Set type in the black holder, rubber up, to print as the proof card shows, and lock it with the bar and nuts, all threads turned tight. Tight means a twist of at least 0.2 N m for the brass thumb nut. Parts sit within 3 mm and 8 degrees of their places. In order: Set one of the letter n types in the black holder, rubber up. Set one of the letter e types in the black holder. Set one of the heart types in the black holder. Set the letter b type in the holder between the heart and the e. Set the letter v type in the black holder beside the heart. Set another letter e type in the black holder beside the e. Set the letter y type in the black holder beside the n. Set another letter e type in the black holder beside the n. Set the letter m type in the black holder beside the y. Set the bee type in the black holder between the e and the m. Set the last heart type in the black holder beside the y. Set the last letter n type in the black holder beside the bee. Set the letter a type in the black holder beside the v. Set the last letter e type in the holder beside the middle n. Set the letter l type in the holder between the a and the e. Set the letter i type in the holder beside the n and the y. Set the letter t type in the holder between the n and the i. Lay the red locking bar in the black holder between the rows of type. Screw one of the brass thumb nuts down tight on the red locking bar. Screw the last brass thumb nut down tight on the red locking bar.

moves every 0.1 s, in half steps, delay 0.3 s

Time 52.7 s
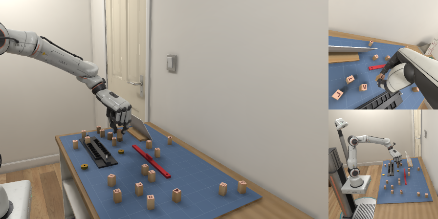C514 R449592514501600501595500469004t521548676i522584678m510563589r486560579l469560572e372496429

R479502483497592503500
R476502481499594502500
R476502481499594502500
R476502481499596504500
R477502483499596504500
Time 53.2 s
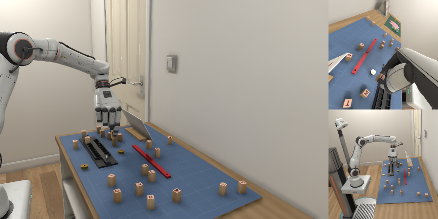C514 R443592510501600500536500407005t521548676i522584678m510564589r486561579l469560572e381504447

R478502481499594502500
R476500481499592502500
R479500483501582504500
R481500484501572504500
R486504487501554504500
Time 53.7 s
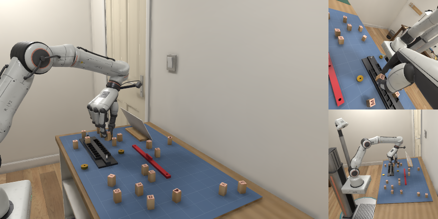C514 R437592506501600500450500414005t521548676i522584678m510564589r486561579l469560572e391510454

R491508490502534501500
R494508493502516501500
hold
hold
hold
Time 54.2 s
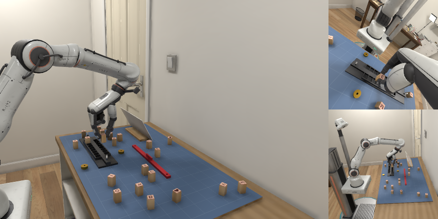C514 R433594504499600500414499450005t521548676i522584678m510564589r486561579l469560572e395509448

R499510498501500502500
R499524498499500502500
R501532498
R499528498
R499520498
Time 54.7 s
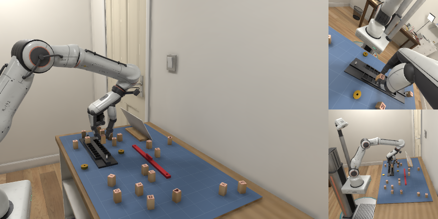C514 R433596504498600500413498450005t521548676i522584678m510564589r486561579l469560572e395509448

R499516496
R499514496
R499512498t502512497
R499506498
hold
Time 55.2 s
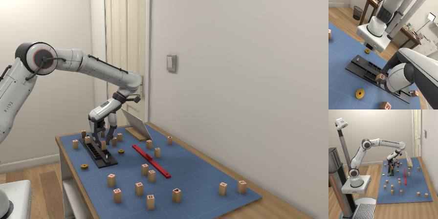C514 R433603504498600499413497450005t521548676i522584678m510564589r486561579l469560572e397510450

hold
R499498498t501509497i501491497
R499500498t500503499i500497499
Rt500499500i500501500
Rt500499500i500501500
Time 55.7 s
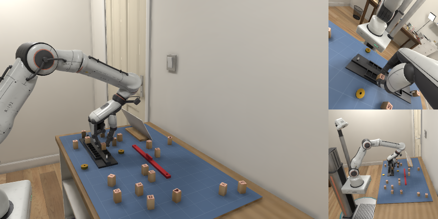C514 R433604504498600500413498450005t522548676i522584678m510564589r486561579l469560572e397511450

Rt500498500i500502500
Rt500498500i499502500
Rt500496500i499504500
R499492496t500496500i499505500m500499502r500499502l500499502
R499474496t500491500i499509500m500500503
R511460487500494500500i500509500m499498510r500497509l500498506
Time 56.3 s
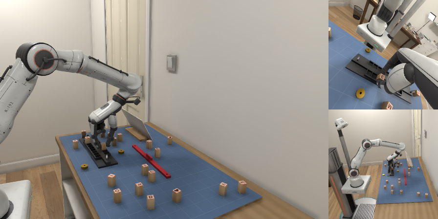C514 R433605504498600500413498450009t521545676i522586678m510564589r486561579l469560572e397511450

R533458462500478500500m499499506r500498506l501497508
R556470438500464500500m499499510l501498505
R570484421500454500500m500500507r500500503l501500502
R577496415498450499500m500500508l501500502
R580500412498448499500m500500503r500500503
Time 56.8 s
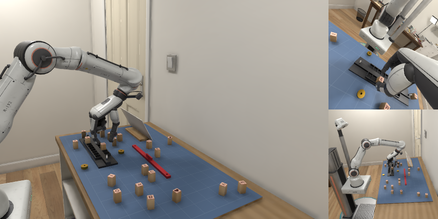C514 R437598500498600500417498444023t521536676i522598678m509562596r486558587l468557578e397509448

R582498412498446499500m500500502r500500503l500500502
R582498410497446497500r500500503l500500502
R580498412497446497500r500500503
R580498411497446497500r500499502
R580498412499448496500l501499501
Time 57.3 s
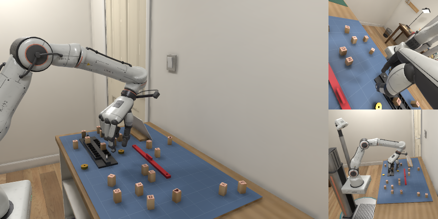C514 R458596478498600501452499412024t521535676i522599678m509562604r486558590l469556582e397507441

R578498413499448496500
R580498411499446496500
R580498411499446496500
R580498412499448496500
R578498413499448496500
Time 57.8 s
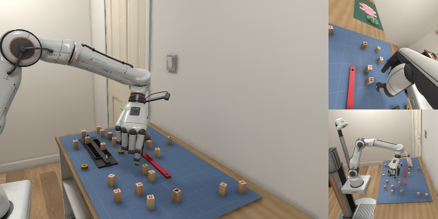C514 R480596455499600500500500400024t521535676i522599678m509561605r486557594l470556584e394502431

R577500415499448496500
R573502418499452496500
R559508433501460496500
R540518454501472496500
R519520476499486496500
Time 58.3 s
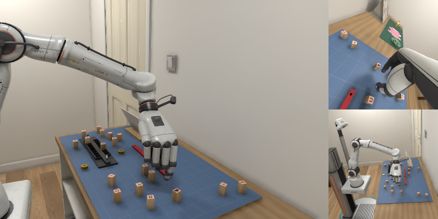C514 R502596431498600500548501412024t521535676i522599678m509561605r486557594l470555584e391499421

R506512490
hold
hold
hold
hold
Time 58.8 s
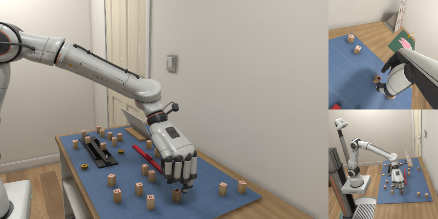C514 R511600420499600500566501425024t521535676i522599678m509561605r486557594l470555584e392499418

hold
R498500501
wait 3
R500512500t500504500i500494499
R499524498t500509500i500489499
R498530499t500511500i500488500
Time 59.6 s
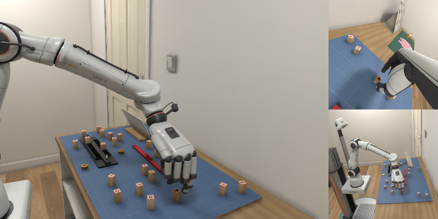C514 R511600420500600500566500425024t521535676i522599678m509561605r486557594l470555584e392499418

R498524499501502498500t500510500i501489500
R498514501t500510500i500494500
Rt500503500i501495500
R498500499t500500499i500497499
Rt501504498i501491497m500500497r500501497l500501498
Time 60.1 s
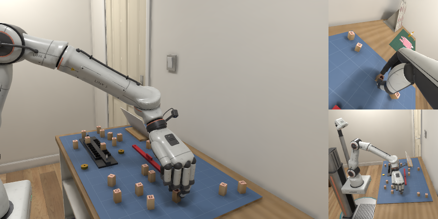C514 R511606420500600500566500425007t521546676i522586678m509562605r486557594l470555584e394500418

Rt502510497i502488496m500500495r500500496l501501496
Rt502512497r500500496
R498496501t501513497m500500495r500500496l501501496
R498480501i501489497m500500496r500500496l501501497
R495460503500504500500m500500496r500500496l500501497
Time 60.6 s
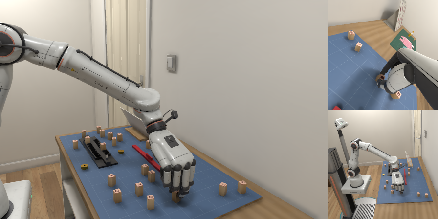C514 R511607420501600501566500424005t521546676i522583678m509562603r486557591l470556582e394500418

R475444523500516500500m500500496r500501496l500501497
R454440545500532500500m500500496r500501496l500501497
R435454565501546502500m500500496r499501496l500501497
R422474579501554502500m500500496r499501496l500501497
R417490584501558502500
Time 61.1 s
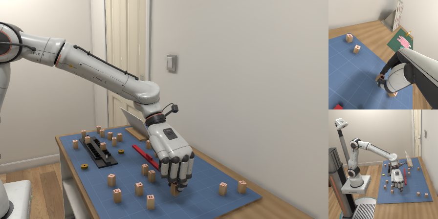C514 R509599423501600501561500421004t521547676i522583678m509562596r486557585l470558577e391499418

R415496585501560504500m500501497r500502498l500501498
R413500585501560504500
R413500585503560503500
R413502585503560503500m500501499r499502499
R413502585503560503500
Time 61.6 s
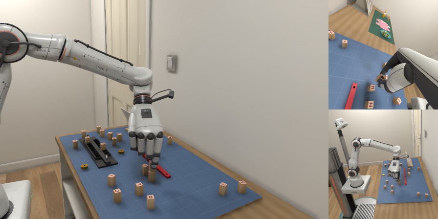C514 R489592443502600501515500401004t521547676i522583678m509563591r486559580l469559573e391500426

R413500585503560503500
R413500585503560503500
R412500583503560503500
R414500583503560503500
R418500580503556503500
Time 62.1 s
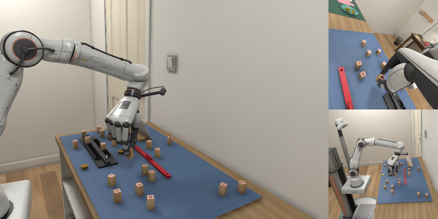C514 R466592467503600501460502409005t521547676i522583678m510564589r485561579l469560572e394503436

R424500572503550503500
R443504550504538501500
R465508530504526501500
R483506513
R495502503
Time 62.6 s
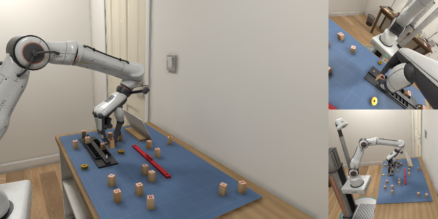C514 R444593489503600499419502442005t521547676i522583678m510564589r485561579l469560572e395506442

hold
hold
hold
hold
R499498496
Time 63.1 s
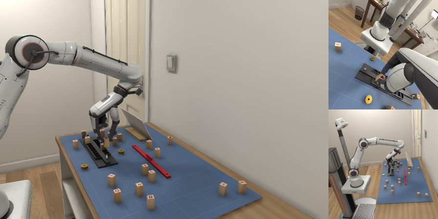C514 R439594494503600500413502451005t521547676i522583678m510564589r485561579l469560572e394506442

hold
R501498496
hold
hold
hold
R499510498499500502500
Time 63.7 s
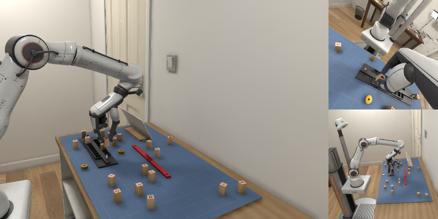C514 R439594494503600500413502451005t521547676i522583678m510564589r485561579l469560572e394506442

R499522498500498506500
R499530498
R499530498
R499524498
R499518496
R499512496
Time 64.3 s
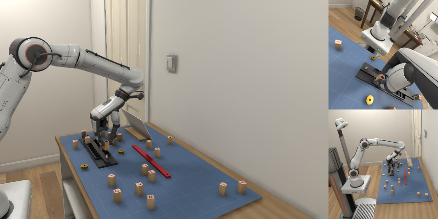C514 R439598494500600500413500450005t521547676i522583678m510564589r485561579l469560572e396507444

R499510498
R499506498
hold
hold
hold
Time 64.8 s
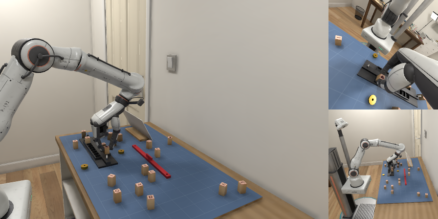C514 R439604494500600500413500451005t521547676i522583678m510564589r485561579l469560572e397508445

Rt501506498i501494498
R499500498t500499500i500499500
Ri500501500
Rt500499500i500502500
Rt500498500i500502500
Rt500497500i499503500
Rt500496500i499504500
R499488496t500496500i499505500m500498504r500498503l501498503
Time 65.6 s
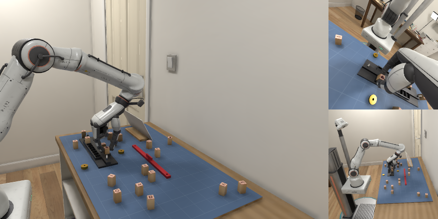C514 R439604494500600500413500450008t521545677i522585678m510564589r485561579l469560572e397508445

R501468496500498500500t500492500i499509500m500499505r500499505l500498504
R513458478500490500500i500509500m499498511r501495507l501497508
R533462444500476500500m499501507r500498508l500499504
R554474413500464500500m499500504r500500506l501499503
R564486398500456500500m500500503r500501505l501500502
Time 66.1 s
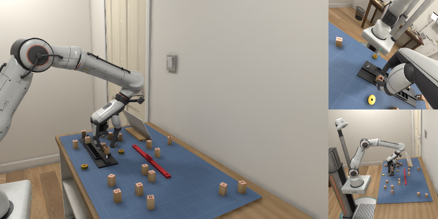C514 R440600493500600500414500449019t521538677i521593678m510563593r486559583l469558575e397508444

R564498392498452499500m500500503r500500503l501500502
R568500391496452499500m500500503r500500503l500500502
R570498388496452499500m500500503r500500502l500500502
R568498389498452499500m500500503r500500502l500500502
R568498389497450497500m500500503l501500502
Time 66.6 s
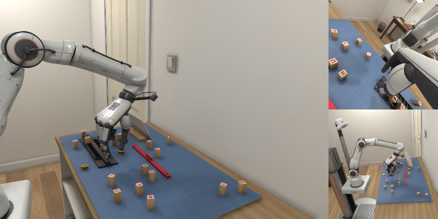C514 R455596469500600502439501421024t521535677i522598678m509562601r486557592l469557581e394503436

R568498391497450497500m500500502l501499502
R567498393498452499500
R568498391497452497500
R567500393497452497500
R562502399497456497500
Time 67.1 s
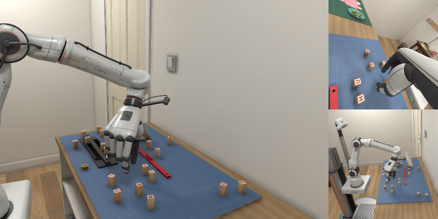C514 R474596439499600502480502402024t521535677i522598678m509562605r486557594l470556584e390499426

R552510414497462497500
R535518443497474497500
R517520471497486497500
R505512488
hold
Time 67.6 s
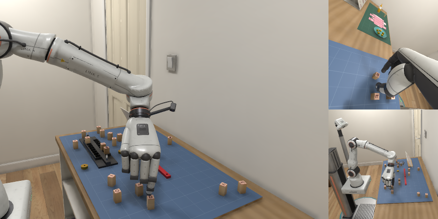C514 R490598413499600501520502402024t521535677i522598678m509562605r486557594l470556584e386497417

hold
hold
hold
hold
R498500501
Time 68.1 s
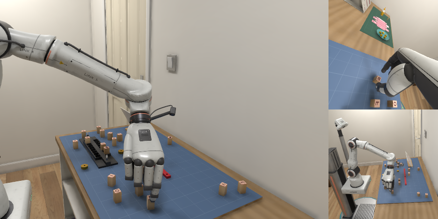C514 R491600411500600500523500403024t521535677i522598678m509562605r486557594l470556584e386497417

hold
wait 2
R500512500t501505500i500494500
R500524500t500511500i500488500
R498530499500498500500t500512500i500487500
R498526499t500511500i501487500
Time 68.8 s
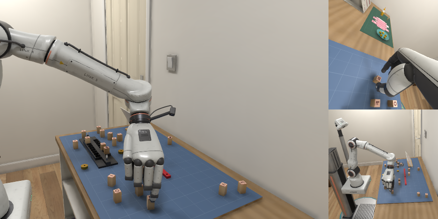C514 R491600411500600500523500403024t521535677i522598678m509562605r486557594l470556584e386497417

R499514498t500505500i501493500
Rt500499500i500497499
R498500501t501504498i501494497m500500499r500500498l500500499
Rt501510497i501490496m500499495r500500496l501500496
Rt502514496i502488496r500500496
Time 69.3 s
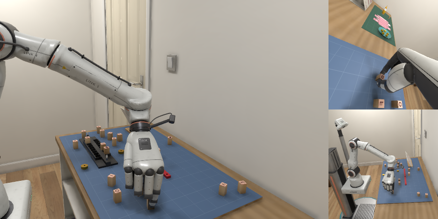C514 R491607411500600500524500403006t521546677i522585679m509562605r486557594l470556584e389498417

Rm500500495r500500496l501501496
R498496499m500500495r500500496l501501496
R498480499r500500496
R495462505500496500500m500500496r500501496l500501497
R482444527500482500500m500500496r500501496l500501497
